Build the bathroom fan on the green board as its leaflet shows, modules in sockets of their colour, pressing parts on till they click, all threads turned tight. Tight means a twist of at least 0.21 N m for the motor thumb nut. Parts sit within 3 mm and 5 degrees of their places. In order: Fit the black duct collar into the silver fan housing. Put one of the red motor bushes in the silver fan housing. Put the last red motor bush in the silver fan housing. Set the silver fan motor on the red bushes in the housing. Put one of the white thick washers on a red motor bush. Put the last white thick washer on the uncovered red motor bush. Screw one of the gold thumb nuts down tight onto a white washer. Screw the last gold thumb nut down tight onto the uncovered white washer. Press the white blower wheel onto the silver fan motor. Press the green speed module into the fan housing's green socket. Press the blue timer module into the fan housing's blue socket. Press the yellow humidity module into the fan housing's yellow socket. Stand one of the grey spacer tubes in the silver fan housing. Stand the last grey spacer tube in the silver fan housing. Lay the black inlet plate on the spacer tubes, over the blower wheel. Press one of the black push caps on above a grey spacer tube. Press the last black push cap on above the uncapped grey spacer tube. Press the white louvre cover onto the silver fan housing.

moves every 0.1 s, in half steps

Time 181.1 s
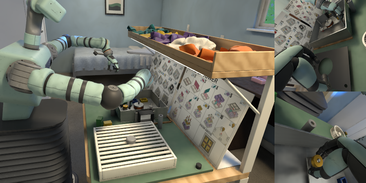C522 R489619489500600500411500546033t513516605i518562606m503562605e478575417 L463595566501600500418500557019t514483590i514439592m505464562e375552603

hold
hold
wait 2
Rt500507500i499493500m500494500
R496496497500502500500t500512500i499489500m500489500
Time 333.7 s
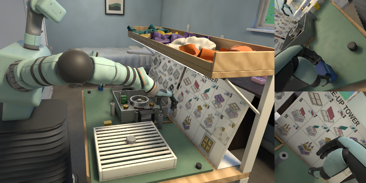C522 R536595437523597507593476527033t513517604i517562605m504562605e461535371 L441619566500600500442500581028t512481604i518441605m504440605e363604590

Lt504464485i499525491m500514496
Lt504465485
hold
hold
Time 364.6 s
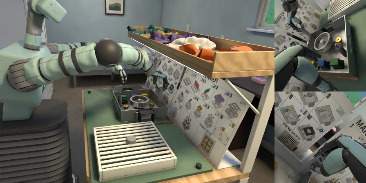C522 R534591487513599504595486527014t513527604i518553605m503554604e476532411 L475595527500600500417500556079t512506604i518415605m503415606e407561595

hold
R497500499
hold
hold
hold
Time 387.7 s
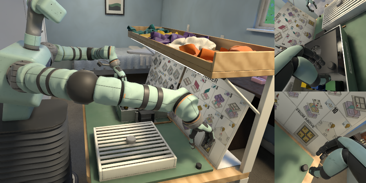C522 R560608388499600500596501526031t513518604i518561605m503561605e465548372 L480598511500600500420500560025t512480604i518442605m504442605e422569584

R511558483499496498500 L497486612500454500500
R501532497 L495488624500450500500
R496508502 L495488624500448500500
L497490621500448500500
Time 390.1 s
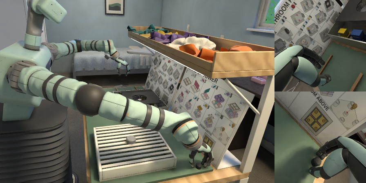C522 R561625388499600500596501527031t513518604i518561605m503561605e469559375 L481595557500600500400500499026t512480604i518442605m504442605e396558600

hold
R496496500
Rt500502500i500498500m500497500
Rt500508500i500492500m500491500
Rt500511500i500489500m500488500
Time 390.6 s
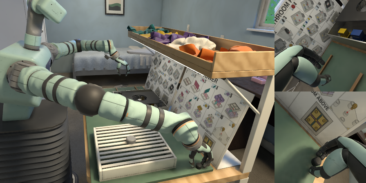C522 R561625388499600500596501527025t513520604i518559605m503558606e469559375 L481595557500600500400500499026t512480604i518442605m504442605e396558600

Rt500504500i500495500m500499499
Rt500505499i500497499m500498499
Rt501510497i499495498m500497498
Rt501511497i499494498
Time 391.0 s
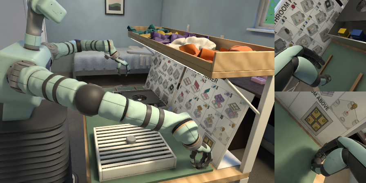C522 R561625388499600500596501527014t513527604i518553605m503553605e469559375 L481595557500600500400500499026t512480604i518442605m504442605e396558600

Rt501507498i499495499m500497499
Rt501508497i500494498
hold
Rt500509498i500493498m501495499
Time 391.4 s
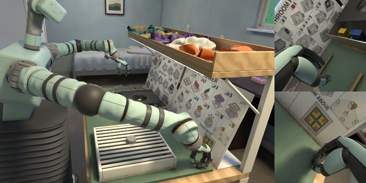C522 R561625388499600500596501527012t513527603i518552605m503553605e469559375 L481595557500600500400500499026t512480604i518442605m504442605e396558600

R496492500t500509498
R496470505
R495442512
R489422535
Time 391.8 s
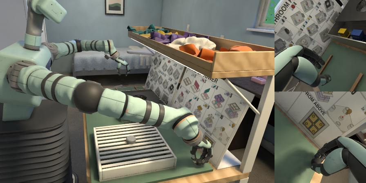C522 R561619389499600500596501527012t513527604i518552605m504552605e468555374 L481595557500600500400500499026t512480604i518442605m504442605e396558600

R479416558t501512496
R473428582t501513496i499493498m500495498e495442507
R470444599t501514495i499492497
R468460607t501515495i499491497m500494497
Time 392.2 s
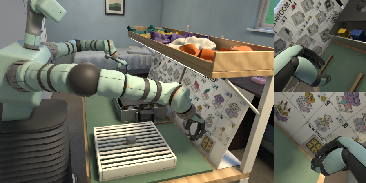C522 R556604406500600500596500527012t513528604i518552605m503552605e466542374 L481595557500600500400500499026t512480604i518442605m504442605e396558599

R466474608
R467482610
R466488612e520478548 L497496499
R465492611e520476555
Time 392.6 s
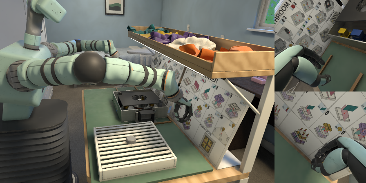C522 R550600430499600500596501527011t513528604i518552605m503552605e469536381 L481595557500600500400500499026t512480604i518442605m504442605e396558599

R465494611
R466494612
R465496611
R465498611
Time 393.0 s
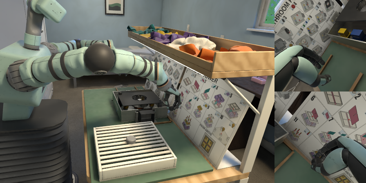C522 R543600454499600500596501527011t513528604i518552605m503552605e473533395 L480595557500600500400500499026t512480604i518442605m504442605e396558599

R467498610
R468496607e509494583
R468496602
R473500582
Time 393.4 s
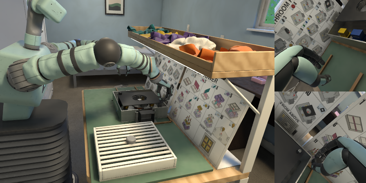C522 R536600479499600499596501527011t513528604i518552605m503552605e476532412 L480595557500600500400500499026t512480604i518442605m504442605e396558599

R479504556
R490502528
R497498506
Rt500514495
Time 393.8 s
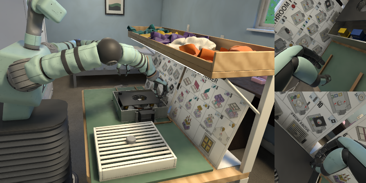C522 R534601487499600500596501527011t513528604i518552605m503552605e476533418 L480595557500600500400500499026t512480604i518442605m504442605e396558599

hold
hold
hold
R498498496
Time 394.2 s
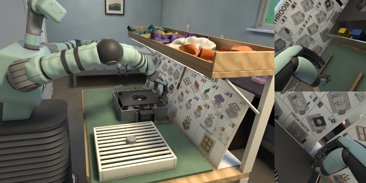C522 R534601487499600500596501527011t513528604i518552605m503552605e476532418 L480595557500600500400500499026t512480604i518442605m504442605e396558599

R499498494
hold
hold
hold
R499498498
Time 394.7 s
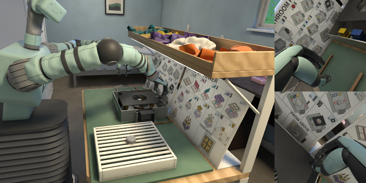C522 R534601486499600500596501527011t513528604i518552605m503552605e476533418 L480595557500600500400500499026t512480604i518442605m504442605e396558599

R500498500
R500502500
R499506498
R499506498
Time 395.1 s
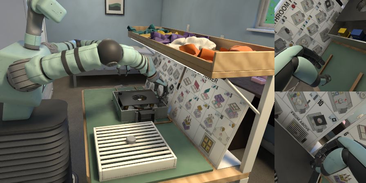C522 R535602486499600500596501527011t513528604i518552605m503552605e476533418 L480595557500600500400500499026t512480604i518442605m504442605e396558599

R497508499
R496508497
R496508497
R498508496
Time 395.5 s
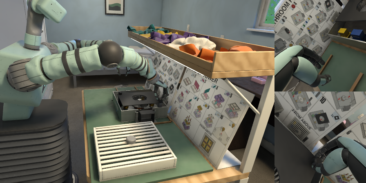C522 R535605487499600500596501527011t513528604i518552605m503552605e477535419 L480595557500600500400500499026t512480604i518442605m504442605e396558599

R498508496
R496508497
R496512497
R499512498500500500500
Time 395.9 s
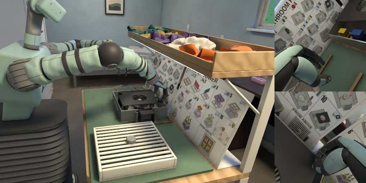C522 R535606487500600500596500527011t513528604i518552605m503552604e477535419 L480595557500600500400500499026t512480604i518442605m504442605e396558599

hold
R498510496
hold
hold
Re505520497
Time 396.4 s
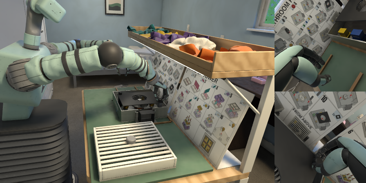C522 R535606487500600500596500527011t512528604i518552605m503552604e477536419 L480595557500600500400500499026t512480604i518442605m504442605e396558599

Re512546485
Re515564477
Re513572477
Re510578479
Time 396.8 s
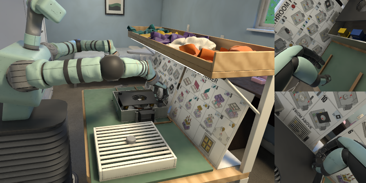C522 R535606487500600500596500527011t512528604i518552605m503552604e479546414 L480595557500600500400500499026t512480604i518442605m504442605e396558599

R497508499e506580490
Re502580495
Re497582499
R498508496e494584505
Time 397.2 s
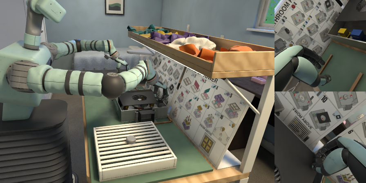C522 R535606487500600500596500528011t512528603i518552605m503552605e480562412 L480595557500600500400500499026t512480604i518442605m504442605e396558599

Rm501493497e490582512
R498508496500500500500e487580518
Re486568521
hold
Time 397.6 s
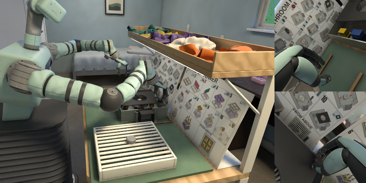C522 R535606487500600500596500528011t512528604i518552605m503552604e478577415 L480595557500600500400500499026t512480604i518442605m504442605e396558599

hold
R498504496t500512496i500492498
R498500496t500505498i500497499m500497499
R498498496t500499500i499500500m499500500
R498492496t500499500i499501500m500501500
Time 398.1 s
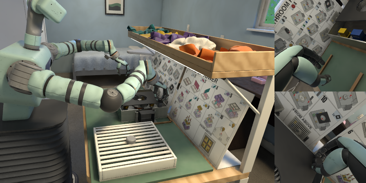C522 R535606487500600500596500528014t512527604i518553605m502553604e477578415 L480595557500600500400500499026t512480604i518442605m504442605e396558599

R498480496t500499500i500502500m500502500
R496468493500498500500t500498500i500502500m501503500
R489464474500492500500t500497500i500503500m500504500
R478470453500484500500t500490500i500510500m500510500
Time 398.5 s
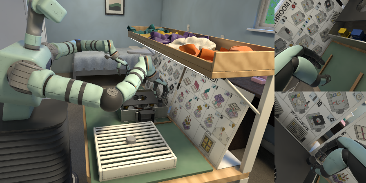C522 R533600483500600500595500532020t512524604i518556605m503557605e478576413 L480595557500600500400500499026t512480604i518442605m504442605e396558600

R466482425500472500500t500487500i500512500m500512500
R458492402501464502500i500510500
R452498390501460502500t500493500
R451498388499458503500t500497501m501502501
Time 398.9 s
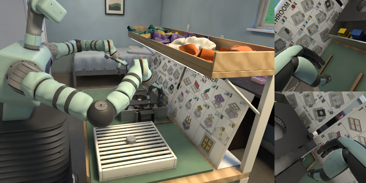C522 R524599463501600500583499556043t512512604i518567605m503567605e473578390 L480595557500600500400500499026t512480604i518442605m504442605e396558600

R449498389499458503500e449508393
R450498391499458503500e441506400
R450498391499458503500e436496407
R450498391499458503500e432490413
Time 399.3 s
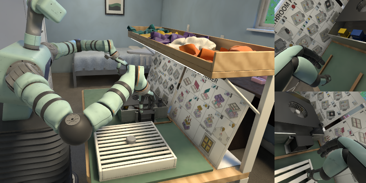C522 R513598439501600500561499579044t512511605i518568605m504568606e460578367 L480595557500600500400500499026t512480604i518442605m504442605e396558599

R450498391499458503500e431486423
R452498390499458503500e429486433
R453504392499460503500e430490444
R455514400499462503500e437500456
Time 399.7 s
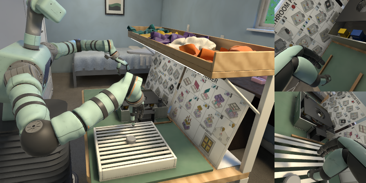C522 R502600416500600501535499594044t512511605i518568605m504568606e443575351 L480595557500600500400500499026t512480604i518442605m504442605e396558599

R467526427498472501500
R481534458498484501500
R490524480499492503500
hold
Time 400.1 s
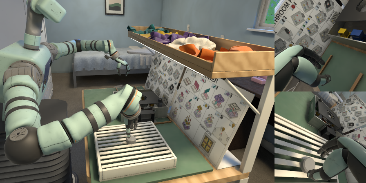C522 R499605407500600501524499597044t512511605i518568605m504568606e435578347 L481595557500600500400500499026t512480604i518442605m504442605e396558599

hold
hold
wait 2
R496498502
hold
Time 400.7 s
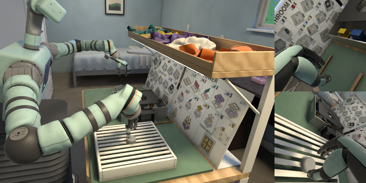C522 R499605408500600500524500597044t512511605i518568605m504568606e435578347 L481595557500600500400500499026t512480604i518442605m504442605e396558599

hold
hold
R498516501
R499532503
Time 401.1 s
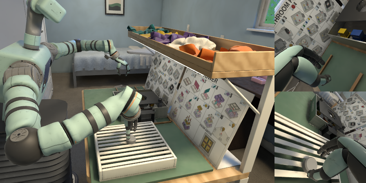C522 R499608408499600500524500597044t512511605i518568605m504568606e435579347 L480595557500600500400500499026t512480604i518442605m504442605e396558599

R498536501
R498530501
R496516502
R496504500
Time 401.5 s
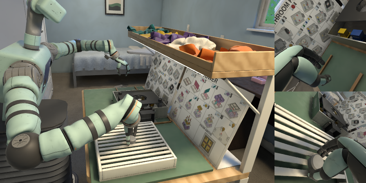C522 R499614408499600500524500597044t512511605i518568605m504568606e434584348 L481595557500600500400500499026t512480604i518442605m504442605e396558599

R497498499
hold
Rt500503500i500497500m500497500
Rt500509500i500492500m500491500
Rt500506500i500493500m500493500
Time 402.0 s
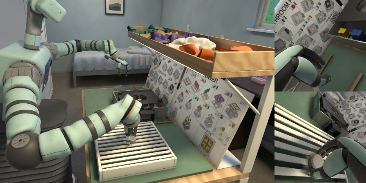C522 R499614408499600500524500597035t512516605i518563605m504563606e434584348 L481595557500600500400500499026t512480604i518442605m504442605e396558599

Rt501511498i500494499m500497499
Rt502522494i500488497m500494497
Rt504534487i499480494m500489496
Rt504534486i499478493m500487496
Rt504535485i499476492m500486495
Rm501485496
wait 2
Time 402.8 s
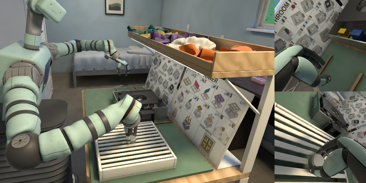C522 R499614408499600500524500597030t513519604i518561605m504562605e434584348 L481595557500600500400500499026t512480604i518442605m504442605e396558599

R496468502
R497438508499504498500
R499416525499512498500
R501404545500522500500
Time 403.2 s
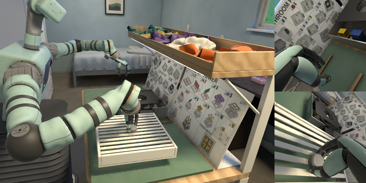C522 R499601412500600500531500595030t513519604i518561605m504562606e436576347 L481595557500600500400500499026t512480604i518442605m504442605e396558599

R502410569500532500500e541446515
R503426589500542500500e552456527
R506446603502550499500e564466541
R505460610502554499500e578480559
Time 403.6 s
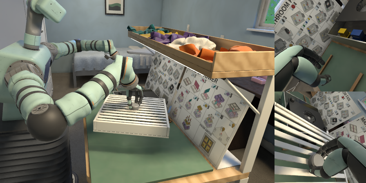C522 R501587431499600499560502580030t513519604i518561605m504562606e447565353 L481595557500600500400500499026t512480604i518442605m504442605e396558599

R505472614504554498500e585492577
R506482616504556498500e588496592
R505486619504556498500e588492612
R504492620501556497500e582488627
